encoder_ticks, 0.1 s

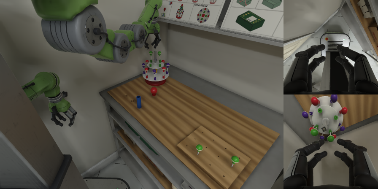R joints 19 55 18 40 138 134 6, 696 -374 251, 17 8 -98, -31 95 3, 32, tips 18 -23 147, 18 25 147, -18 17 145, -18 -18 145. L joints -39 -55 55 101 44 -125 173, 242 70 25, 0 0 -100, 0 -100 0, 29, tips 18 23 147, 18 -22 146, -18 -22 146, -18 22 146. Torso joints 734. Base. Camera -320 -386 619, 80 7 -60, 5 -100 -6
2264,2677,2258,2500,3622,3570,2119,32,18,-23,147,18,25,147,-18,17,145,-18,-18,145,1607,1418,2678,3193,2548,621,4014,29,18,23,147,18,-22,146,-18,-22,146,-18,22,146,734,0,0,2048

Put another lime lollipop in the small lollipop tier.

2287,2561,2384,2565,3526,3689,2087,33,18,-25,147,18,25,147,-18,23,146,-18,-24,147,1607,1418,2678,3193,2548,621,4014,29,18,23,147,18,-23,147,-18,-23,147,-18,23,147,734,0,0,2048
